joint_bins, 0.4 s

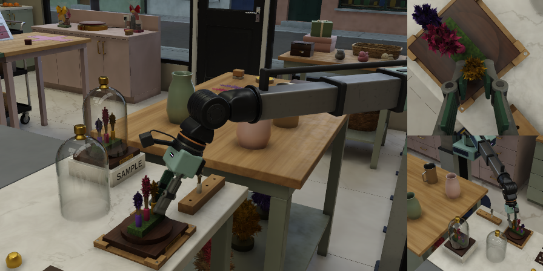R joints 38 90 168 192 -1 -62 2, 782 -568 29, 36 -30 -88, -64 -77 0, 20. Torso joints 638. Base. Camera 1461 -123 490, -84 -42 -35, -46 89 3

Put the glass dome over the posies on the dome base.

128 129 126 126 128 127 128 70 128 128 128 128
